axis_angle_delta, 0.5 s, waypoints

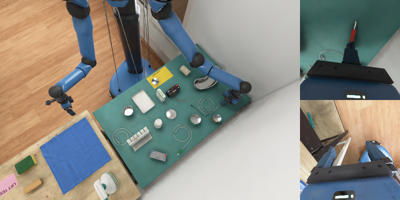R 501 -383 18, 15 -3 -99, -87 -48 -11, 94. L 452 679 24, 11 -15 -98, 79 61 0, 1. Base. Camera 800 157 1131, -31 1 -95, -1 100 1

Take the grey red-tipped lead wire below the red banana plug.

right position: 0.0 0.0 0.0
left position: 1.3 -1.0 4.7; rotation: 0.79 0.62 -0.06 30.9; gripper: 0.0
base: 0.0 0.0 0.0
